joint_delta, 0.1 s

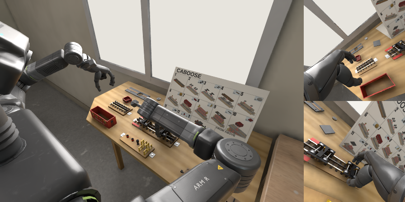R joints 85 18 -89 104 44 -88 86, 492 8 45, 0 0 -100, 100 -1 0, 60, tips 15 9 125, 24 84 125, 6 84 126, -10 41 61, -22 40 56. L joints 82 77 -56 120 74 -83 41, 441 345 196, 0 0 -100, -100 0 0, 60, tips 15 -9 124, 24 -84 125, 7 -84 126, -10 -40 66, -21 -39 60. Torso joints 263. Base. Camera 53 -312 586, 62 54 -56, 64 -77 -3

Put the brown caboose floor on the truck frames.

R509501510505511490496501t500500500i500500500m500500500r500498503l500500501 Lt500500500i500500500m500500500r500500500l500500500 B500500500
